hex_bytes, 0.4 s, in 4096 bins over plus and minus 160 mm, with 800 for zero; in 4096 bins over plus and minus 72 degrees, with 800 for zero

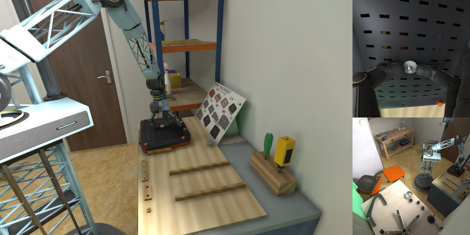R -114 512 975, 5 100 1, 98 -5 19, 20, tips 0 -24 158, 30 106 171, 0 19 160, -30 105 171. Base. Camera 588, -2 43 90, 100 5 0

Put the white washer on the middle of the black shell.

80180280D800800800E418007F280A80080080080082A818800800800800800800
